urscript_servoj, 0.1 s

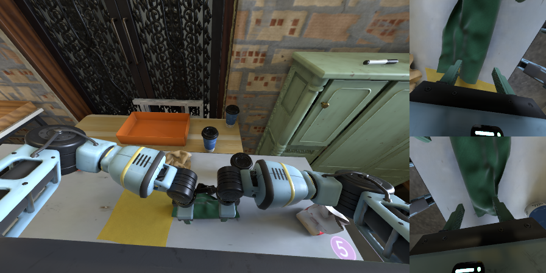R joints 80 24 -91 114 60 -89 -2, 341 -56 62, -1 0 -100, 100 4 -1, 64. L joints 99 24 -113 118 67 -71 13, 329 72 60, 0 -1 -100, -100 -5 0, 69. Torso joints 460. Base. Head 3 45. Camera 162 4 629, 71 4 -71, 5 -100 0
servoj([1.3975, 0.4259, -1.5913, 1.9949, 1.0486, -1.5583, -0.0322]) # right
rq_move(106) # right
servoj([1.7215, 0.4210, -1.9635, 2.0651, 1.1718, -1.2467, 0.2191]) # left
rq_move(95) # left
set_torso([0.460])
set_base([0.000, 0.000, 0.0000])
set_head([0.0536, 0.7863])

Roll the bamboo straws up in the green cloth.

servoj([1.3814, 0.4103, -1.6009, 1.9375, 1.0295, -1.5288, -0.0630]) # right
rq_move(89) # right
servoj([1.7004, 0.4279, -1.9755, 2.0244, 1.1544, -1.2224, 0.1855]) # left
rq_move(85) # left
set_base([0.000, 0.000, 0.0001])
